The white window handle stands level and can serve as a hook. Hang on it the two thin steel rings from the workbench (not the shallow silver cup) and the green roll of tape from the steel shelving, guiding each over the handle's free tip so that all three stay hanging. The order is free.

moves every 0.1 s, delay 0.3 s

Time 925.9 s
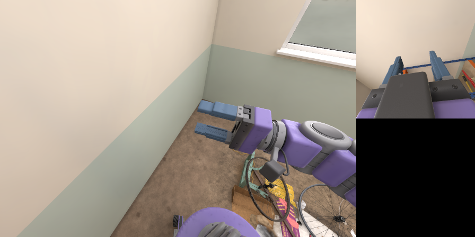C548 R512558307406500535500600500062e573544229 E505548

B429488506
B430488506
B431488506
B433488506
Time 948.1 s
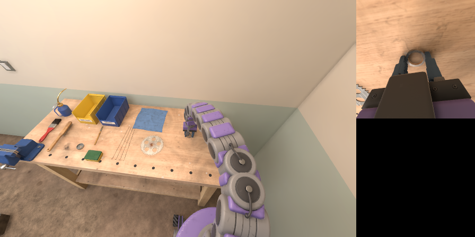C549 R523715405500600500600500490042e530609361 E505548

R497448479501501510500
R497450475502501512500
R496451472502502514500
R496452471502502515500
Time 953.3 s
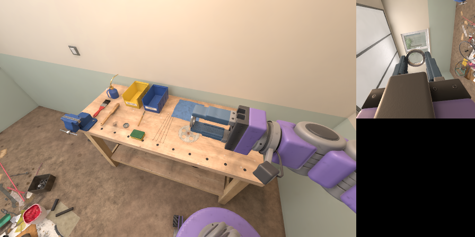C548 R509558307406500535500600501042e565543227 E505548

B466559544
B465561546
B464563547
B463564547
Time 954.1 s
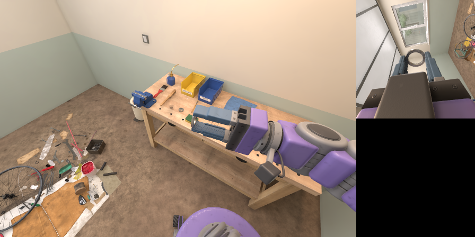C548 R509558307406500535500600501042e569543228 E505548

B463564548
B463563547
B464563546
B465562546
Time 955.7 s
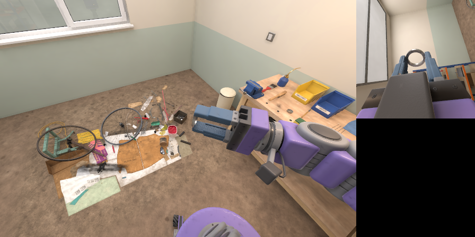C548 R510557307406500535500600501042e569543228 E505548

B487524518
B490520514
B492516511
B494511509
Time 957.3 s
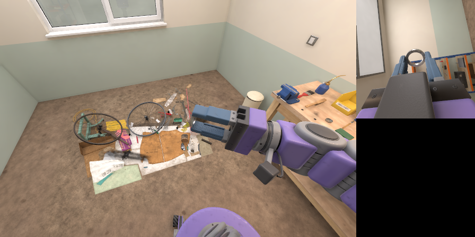C548 R509558307406500535500600501042e568543229 E505548

B514540520
B515544522
B515547523
B517550525
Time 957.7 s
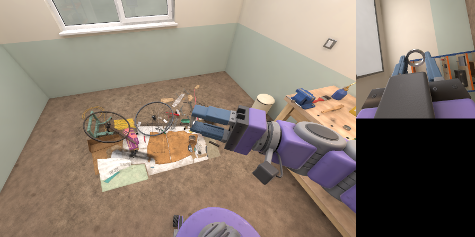C548 R509558307406500535500600501042e566543230 E505548

B518553526
B518556527
B519559529
B520560530
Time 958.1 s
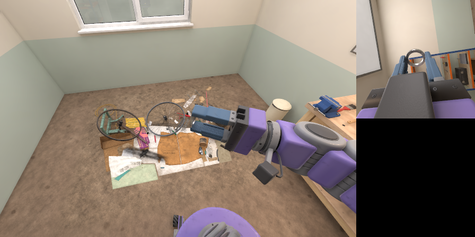C548 R509558307406500535500600501042e565543230 E505548

B521563531
B521564531
B521566532
B522568533
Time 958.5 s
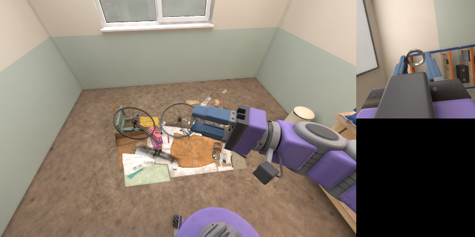C548 R509558307406500535500600501042e565543230 E505548

B522569534
B523571535
B523571535
B523572535
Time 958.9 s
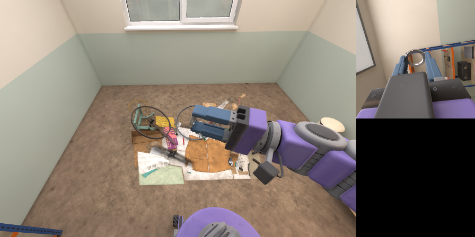C548 R509558307406500535500600501042e568543228 E505548

B523572535
B523572535
B523572535
B523572535
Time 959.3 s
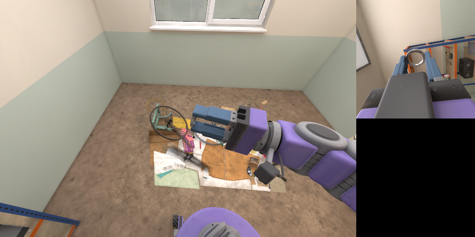C548 R509558307406500535500600501042e569543228 E505548

B523572535
B523571535
B522569534
B522568533
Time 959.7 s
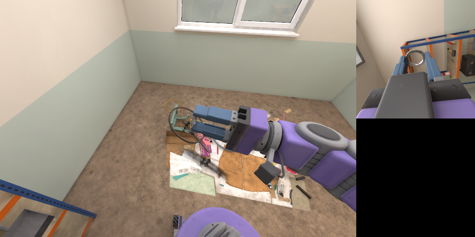C548 R509558307406500535500600501042e565543230 E505548

B521567533
B520564532
B520562531
B520560529
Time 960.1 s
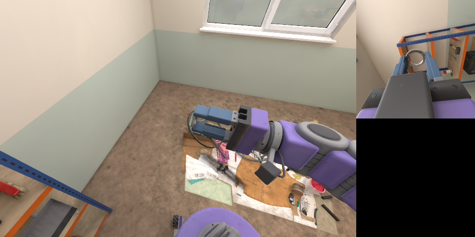C548 R510557307406500535500600501042e569543228 E505548

B519558528
B519556527
B518553526
B516550525
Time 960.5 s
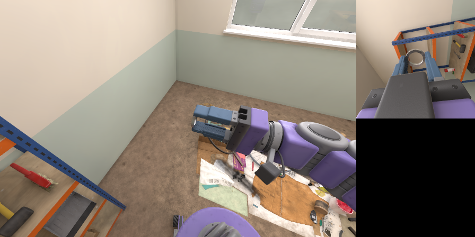C548 R510558307406500535500600501042e570543228 E505548

B515546523
B515543521
B514540520
B512536518
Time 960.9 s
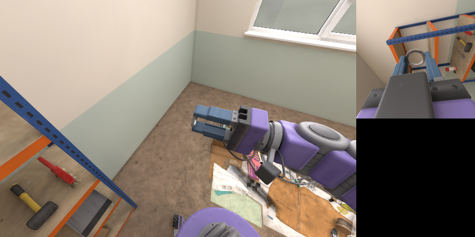C548 R510558307406500535500600501042e568543229 E505548

B511533516
B510529514
B509525512
B507522511
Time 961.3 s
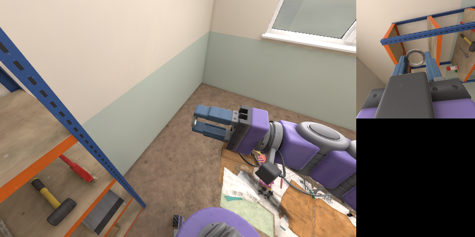C548 R510557307406500535500600501042e569543229 E505548

B506518509
B505514507
B503509504
B502505502
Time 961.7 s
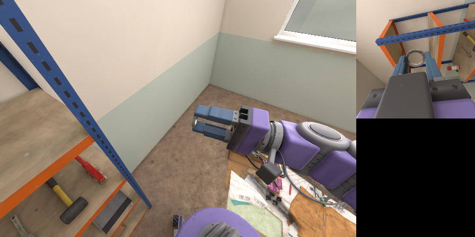C548 R510557307406500535500600501042e570543228 E505548

hold
B504500500
B509501500
B515502499
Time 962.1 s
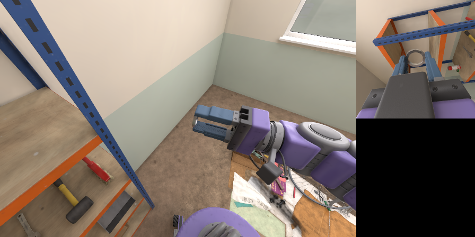C548 R510557307406500535500600501042e571543228 E505548

B520503499
B525504499
B531504498
B536505498
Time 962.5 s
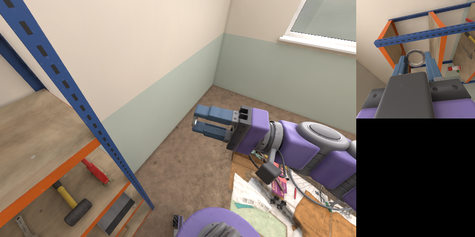C548 R510557307406500535500600501042e569543230 E505548

B541505498
B545506497
B549506497
B553507497
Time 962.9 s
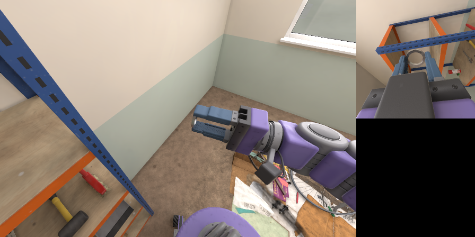C548 R510557307406500535500600501042e569543228 E505548

B557507497
B560508496
B564508496
B566509496
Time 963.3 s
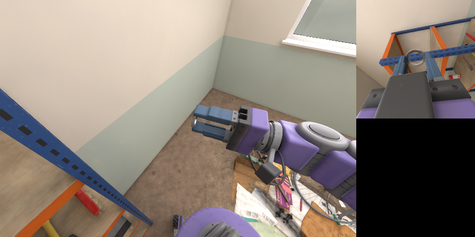C548 R510557307406500535500600501042e569543231 E505548

B569509496
B569509496
B572509496
B574510496
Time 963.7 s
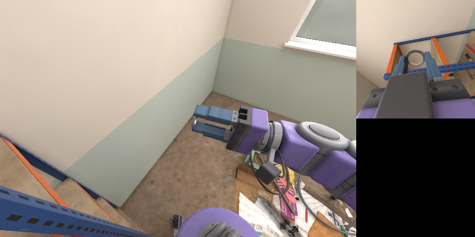C548 R510557307406500535500600501042e569543232 E505548

B573510496
B574510496
B573509496
B574509496
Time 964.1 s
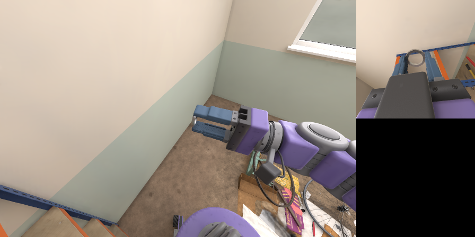C548 R510558307406500535500600501042e569543232 E505548

B572509496
B572510496
B569509496
B567509496
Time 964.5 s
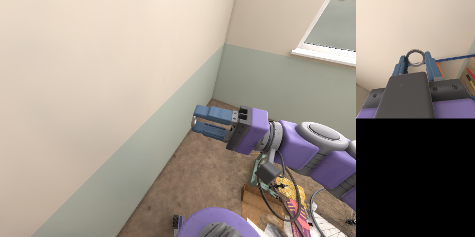C548 R510558307406500535500600501042e570543228 E505548

B563508496
B562508496
B558508497
B555507497
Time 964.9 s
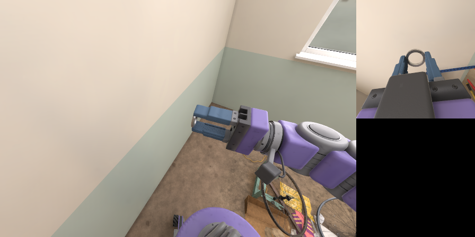C548 R510558307406500535500600501042e570543228 E505548

B550506497
B547506497
B542506497
B537505498
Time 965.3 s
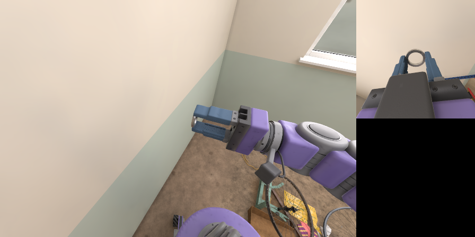C548 R510558307406500535500600501042e570543230 E505548

B533504498
B528504499
B522503499
B516502499
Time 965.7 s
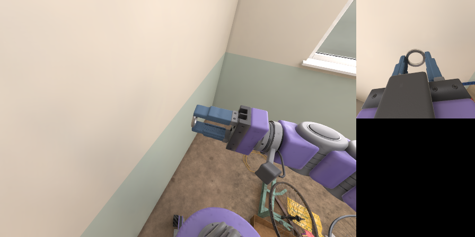C548 R510558307406500535500600501042e570543228 E505548

B511502499
B506501500
hold
hold
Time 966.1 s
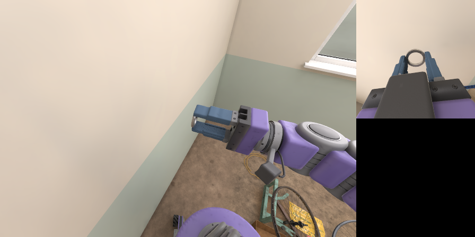C548 R510558307406500535500600501042e570543228 E505548

hold
hold
hold
hold
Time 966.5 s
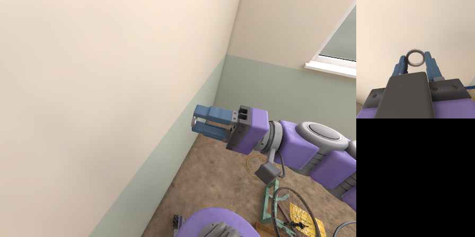C548 R510557307406500535500600501042e570543228 E505548

B501500500
B503499499
B507498499
B511497498
B515497498
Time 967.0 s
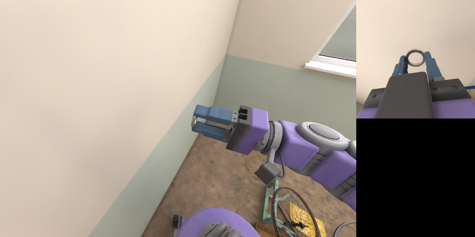C548 R510557307406500535500600501042e570543228 E505548

B518496497
B522495496
B526494496
B529493495
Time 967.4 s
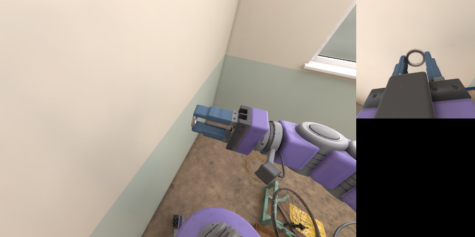C548 R510557307406500535500600501042e570543229 E505548

B533492494
B536491494
B539490494
B542489493
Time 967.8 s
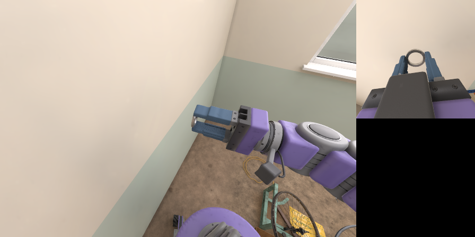C548 R510557307406500535500600501042e571543230 E505548

B546489492
B548489492
B551488492
B554487491
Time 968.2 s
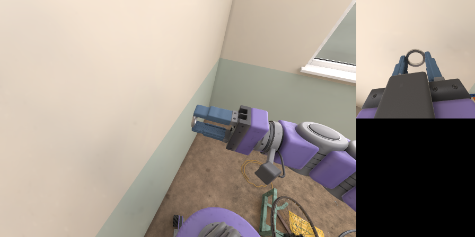C548 R510557307406500535500600501042e570543228 E505548

B557486490
B558485490
B561485490
B563484490
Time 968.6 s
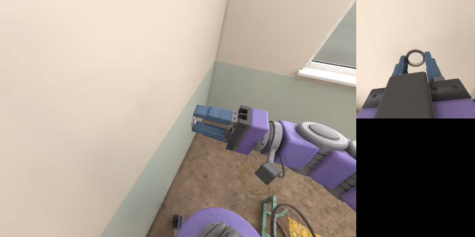C548 R510557307406500535500600501042e570543228 E505548

B565484489
B567483489
B568483489
B569483488
